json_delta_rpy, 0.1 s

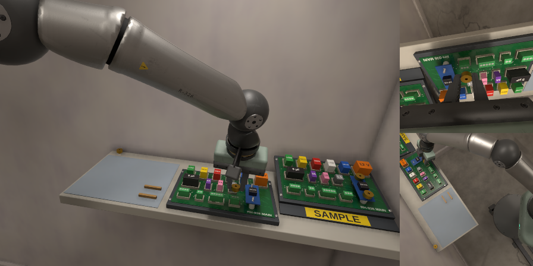R 714 -181 76, 26 21 -94, -61 80 1, 21. Base. Camera 323 -486 401, 61 70 -37, 77 -63 6

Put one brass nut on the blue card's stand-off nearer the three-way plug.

{"arm": {"position": {"x": 8.2, "y": -10.6, "z": -1.5}, "rotation": {"roll": 0.1, "pitch": 0.0, "yaw": -1.7}, "grip": 0.00}}
